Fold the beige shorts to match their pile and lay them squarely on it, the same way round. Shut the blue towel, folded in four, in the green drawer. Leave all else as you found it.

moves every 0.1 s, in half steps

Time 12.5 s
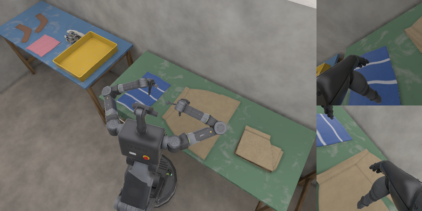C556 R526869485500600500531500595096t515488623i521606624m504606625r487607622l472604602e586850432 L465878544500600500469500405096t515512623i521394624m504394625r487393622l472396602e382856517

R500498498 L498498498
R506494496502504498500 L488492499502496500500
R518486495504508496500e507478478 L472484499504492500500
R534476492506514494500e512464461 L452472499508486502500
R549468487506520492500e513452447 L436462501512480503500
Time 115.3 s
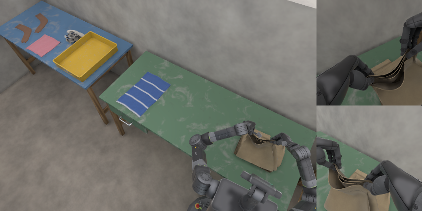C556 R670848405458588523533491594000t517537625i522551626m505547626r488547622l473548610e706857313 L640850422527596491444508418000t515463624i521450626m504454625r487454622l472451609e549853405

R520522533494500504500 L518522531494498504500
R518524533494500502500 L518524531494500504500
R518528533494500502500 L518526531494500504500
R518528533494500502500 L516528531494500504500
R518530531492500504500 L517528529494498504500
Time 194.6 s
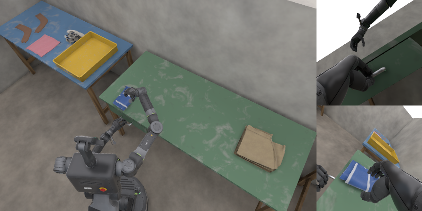C556 R420878521486598510422483560057t515510624i521583625m504583625r487584622l473586609e476855435 L403932494569535563474594477000t515464624i522449626m504450623r487451622l471449610e330931391

Li496525487m501506497l502503499
Lt504466482l502503499
Ll500501500
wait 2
L494494492
L489496483
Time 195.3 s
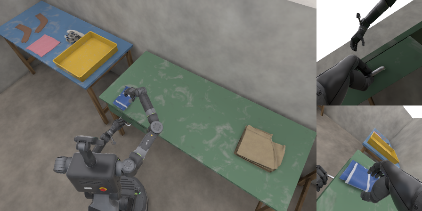C556 R420878521486598510422483560057t515510624i521583625m504583625r487584622l473586609e476854435 L403933494569535563474594477000t516461622i521451625m505454621r488453621l473451609e330931390

L481498475l501502499
L478496469
L474496465
L472496460
L472496460
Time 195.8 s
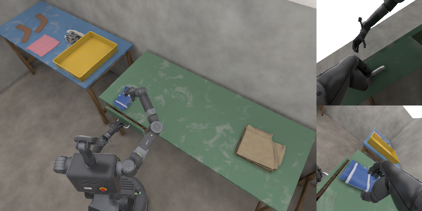C556 R420878521486598510422483560057t515510624i521583625m504583625r487584622l473586609e476855435 L398933487569534563475594477000t516460622i521451625m505454621r488453621l472452609e325933384

L472496460
L472496460
L472496460
L472496462
L472496462
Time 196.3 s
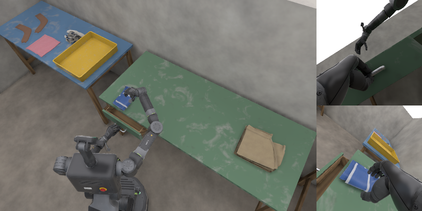C556 R420878521486598510422483560057t515510624i521583625m504583625r487584622l473586609e476855435 L392933478570534563475594477000t516460622i521451625m505454621r488453621l472452609e319933375

L472496462t503468483l502502499
L472496462
L472496462
L472496460
L472496460
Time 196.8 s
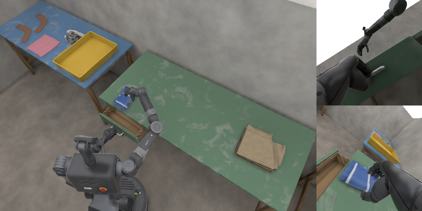C556 R420878521486598510422483560057t515510624i521583625m504583625r487584622l473586609e476855435 L386933470570534563475594477000t516460622i521451625m505454621r488453621l473452609e313933366

L472496460
L472496462
L472496462
L472496462e470490466
L472496462e470488468
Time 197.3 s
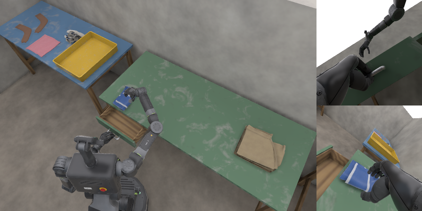C556 R420878521486598510422483560057t515510624i521583625m504583625r487584622l473586609e476855435 L379933461570534563475594477000t515460622i521451625m505454621r488453621l473452609e308931357

L474496465
L478496469
L483496477
L487496483
hold
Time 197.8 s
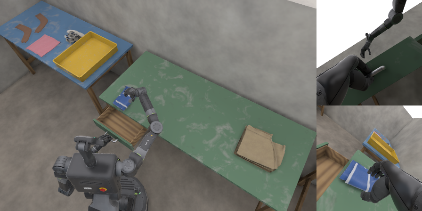C556 R420878521486598510422483560057t515510624i521583625m504583625r487584622l473586609e476855435 L375933455570534563475594477000t516460622i521451625m505454621r488453621l473452609e304929352

L494496494
hold
hold
hold
L492496492
L489496485
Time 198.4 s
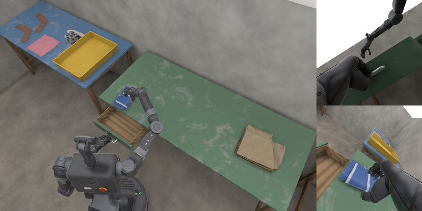C556 R420878521486598510422483560057t515510624i521583625m504583625r487584622l473586609e476855435 L374933454570534563475594477000t516460622i521451625m505454621r488453621l473452609e303929351

L485496479
L485496479
L485498479
L487498481
L489498487
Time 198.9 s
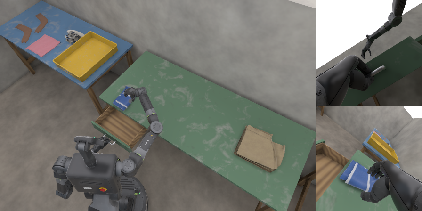C556 R420878521486598511422483560057t515510624i521583625m504583625r487584622l473586609e476855435 L371933450570534563475594477000t515460622i521451625m505454621r488453621l473452609e302927346

L494496492t502468484i497523488m500503499l503502499
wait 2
L498498498
L496498494
L491498487l500501499
L487498483
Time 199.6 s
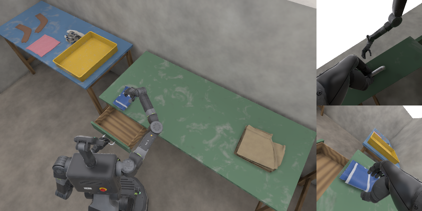C556 R420878521486598510422483560057t515510624i521583625m504583625r487584622l473586609e476855435 L370933449570534563475594477000t515461623i521451625m505455622r488453621l474452608e301926345

L485498481
L485498481
L485498481
L489498483
hold
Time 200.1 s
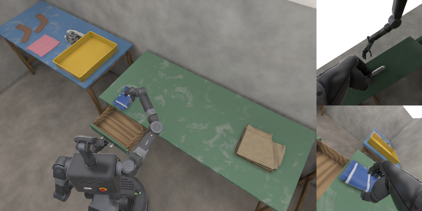C556 R420878521486598511422483560057t515510624i521583625m504583625r487584622l473586609e476855435 L368933445570534563475594477000t515461623i521451625m505455622r488453621l473452608e299925341

L496498496
hold
hold
L492498492
L489498485
L485498481
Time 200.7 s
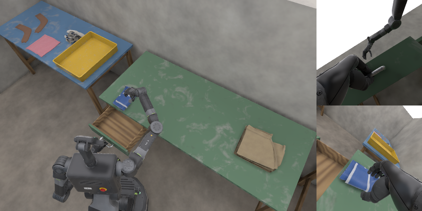C556 R420878521486598511422483560057t515510624i521583625m504583625r487584622l473586609e476855435 L366933443570534563475594477000t515461623i521451625m505455622r488453621l473452608e299924340

L485498479
L485498481
L487498481
L491498487
hold
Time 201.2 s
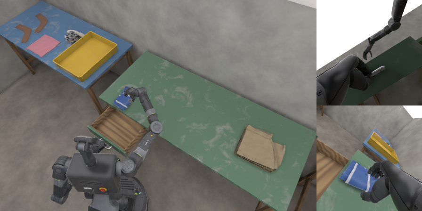C556 R420878521486598511422483560057t515510624i521583625m504583625r487584622l473586609e476855435 L364933440570534563475594477000t515461623i521451625m505455622r488453621l473452608e298922336

hold
hold
L492498492
L489498485
L485498481
L485498481
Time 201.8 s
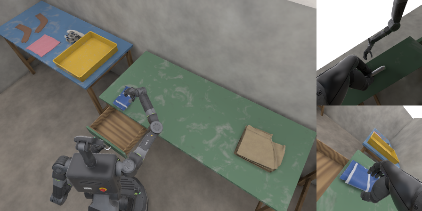C556 R420878521486598511422483560057t515510624i521583625m504583625r487584622l473586609e476855435 L363933438570534563475594477000t515461623i521451625m505455622r488453621l473452608e297921334

L485498481
L487498481
L491498487
hold
hold
hold
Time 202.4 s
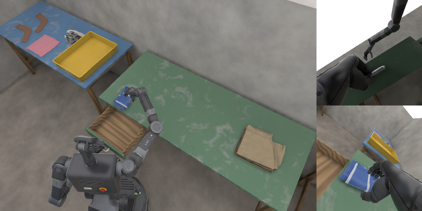C556 R420878521486598511422483560057t515510624i521583625m504583625r487584622l473586609e476855435 L361933435570534563475594477000t515461623i521451625m505455622r488453621l473452608e296919332

R500508504 L496498496
R497518512500498502500 L494498494
R497530522500496504500 L492498492
R494536530500494504500 L494498492
R496544534498494504500 L494498494
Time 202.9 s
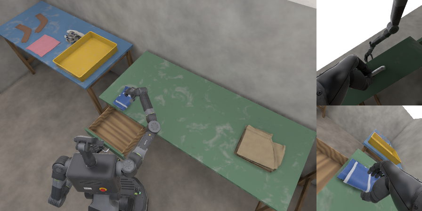C556 R420885526484598509421481558057t515510624i521583625m504583625r487584622l473586609e471857437 L360933434570534563475594477000t515461623i521451625m505455622r488453621l473452608e296918331

R494544536498494504500 L494498494
R496546536500494506500 L494498492
R494546534500494504500 L492498492
R493546524500496502500 L492498492
R489540513 L494498494
